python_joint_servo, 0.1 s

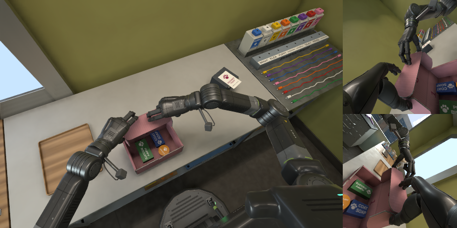R joints 74 32 -58 108 75 -53 -18, 499 23 217, 38 29 -88, 11 93 35, 86, tips 13 -4 124, 23 98 126, 6 96 125, -10 41 64, -21 39 58. L joints 84 68 -76 115 96 -26 -19, 508 162 222, 43 -34 -84, -42 75 -52, 86, tips 18 3 124, 23 -97 125, 6 -98 125, -10 -40 66, -21 -39 59. Torso joints 251. Base. Camera 180 170 859, 42 -26 -87, -46 -89 4
right.servo_j([1.287, 0.567, -1.015, 1.879, 1.311, -0.929, -0.322])
right.gripper.move(0.086)
right.move_thumb(0.013, -0.004, 0.124)
right.move_index(0.023, 0.098, 0.126)
right.move_middle(0.006, 0.096, 0.125)
right.move_ring(-0.010, 0.041, 0.064)
right.move_little(-0.021, 0.039, 0.058)
left.servo_j([1.466, 1.188, -1.332, 2.014, 1.681, -0.461, -0.339])
left.gripper.move(0.086)
left.move_thumb(0.018, 0.003, 0.124)
left.move_index(0.023, -0.097, 0.125)
left.move_middle(0.006, -0.098, 0.125)
left.move_ring(-0.010, -0.040, 0.066)
left.move_little(-0.021, -0.039, 0.059)
torso.move(0.251)
base.move(0.000, 0.000, 0.000)

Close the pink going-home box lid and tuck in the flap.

right.servo_j([1.289, 0.562, -1.020, 1.876, 1.307, -0.936, -0.313])
right.gripper.move(0.069)
right.move_thumb(0.015, 0.003, 0.125)
right.move_index(0.024, 0.097, 0.126)
right.move_middle(0.006, 0.093, 0.125)
right.move_ring(-0.010, 0.041, 0.061)
right.move_little(-0.021, 0.039, 0.056)
left.servo_j([1.498, 1.189, -1.366, 2.036, 1.460, -0.454, -0.015])
left.gripper.move(0.083)
left.move_thumb(0.019, 0.000, 0.125)
left.move_index(0.023, -0.098, 0.125)
